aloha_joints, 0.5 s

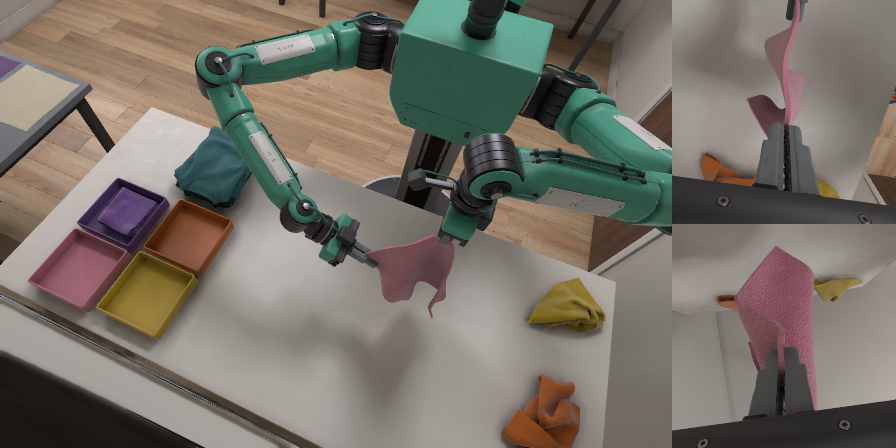R joints 96 43 -114 104 -14 29 -89, 565 -28 193, -2 91 -41, -100 -3 0, 3. L joints 112 29 -86 94 111 -101 -22, 562 89 404, 0 -3 -100, -100 0 0, 3. Torso joints 609. Base. Camera 978 22 1049, -47 -17 -86, -40 91 4
[1.956, 0.498, -1.502, 1.636, 1.936, -1.761, -0.383, 0.02, 1.676, 0.742, -1.995, 1.812, -0.244, 0.502, -1.552, 0.03, 0.609, 0.000, 0.000, 0.000]

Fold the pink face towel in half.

[1.921, 0.610, -1.443, 1.740, 1.975, -1.685, -0.365, 0.03, 1.979, 0.713, -2.222, 1.919, -0.356, 0.483, -1.321, 0.03, 0.609, 0.000, 0.000, 0.000]
